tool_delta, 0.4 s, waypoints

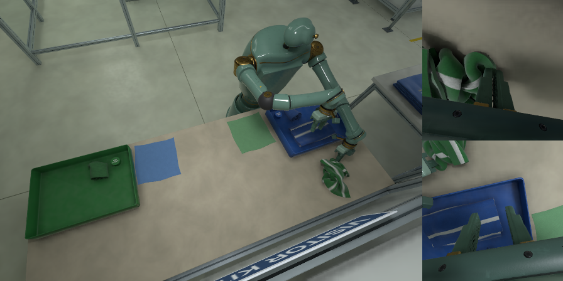R 604 862 528, 8 97 -24, -94 0 -34, 40. L 833 1078 434, 0 93 -37, 91 15 39, 4. Base. Camera 1094, 4 89 46, 100 -4 0

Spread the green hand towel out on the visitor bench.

R501500500 L501497503502501499497 B500500500
